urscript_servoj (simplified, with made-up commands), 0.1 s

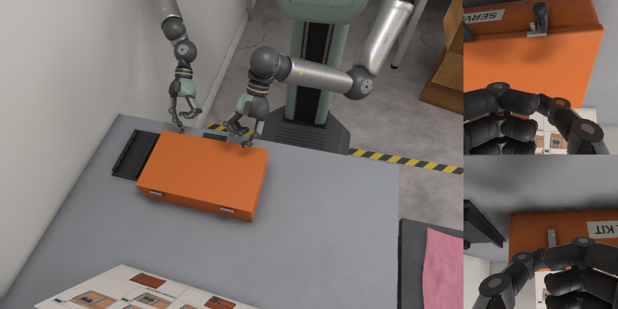R joints 87 92 -116 129 -14 -33 4, 522 -380 81, 76 7 -65, -9 100 0, 0, tips 0 0 145, 23 11 108, 0 11 109, -23 11 109. L joints 43 -8 -56 93 39 -102 -80, 599 -126 150, 55 -12 -83, 20 98 -1, 0, tips 0 1 145, 23 -11 108, 0 -11 108, -23 -11 108. Torso joints 671. Base. Camera 1108 57 896, -51 -23 -83, -29 95 -9
right: servoj([1.5266, 1.6117, -2.0274, 2.2557, -0.2392, -0.5725, 0.0627])
right: rq_move(255)
right: set_thumb([0.000, 0.000, 0.145])
right: set_index([0.023, 0.011, 0.108])
right: set_middle([0.000, 0.011, 0.109])
right: set_ring([-0.023, 0.011, 0.109])
left: servoj([0.7513, -0.1396, -0.9803, 1.6266, 0.6771, -1.7726, -1.4030])
left: rq_move(255)
left: set_thumb([0.000, 0.001, 0.145])
left: set_index([0.023, -0.011, 0.108])
left: set_middle([0.000, -0.011, 0.108])
left: set_ring([-0.023, -0.011, 0.108])
set_torso([0.671])
set_base([0.000, 0.000, 0.0000])

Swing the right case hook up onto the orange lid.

right: servoj([1.5265, 1.6233, -2.0278, 2.2659, -0.2350, -0.5739, 0.0552])
right: set_index([0.023, 0.011, 0.109])
right: set_middle([0.000, 0.012, 0.109])
left: servoj([0.7558, -0.1326, -0.9924, 1.6397, 0.6800, -1.7810, -1.3936])
left: set_ring([-0.023, -0.012, 0.108])
set_base([-0.010, 0.000, -0.0001])
